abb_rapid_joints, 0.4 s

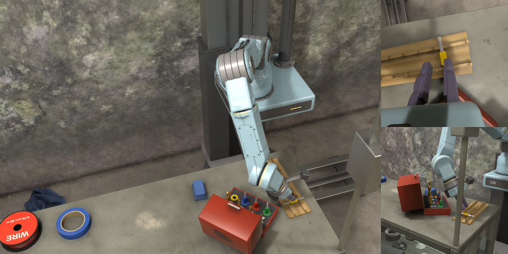R joints 32 58 21 101 13 44 35, 552 -46 51, -2 57 -82, 100 6 2, 21. Torso joints 493. Camera 1367 -521 1250, -71 14 -69, 25 96 -7
MoveAbsJ [31.8,58.0,20.7,101.1,12.8,44.3,34.9], vmax, fine, tool0;
g_MoveTo 20.5;
Set_torso [492.9];

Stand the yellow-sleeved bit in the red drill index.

MoveAbsJ [32.3,59.7,21.3,100.0,13.6,45.7,34.9], vmax, fine, tool0;
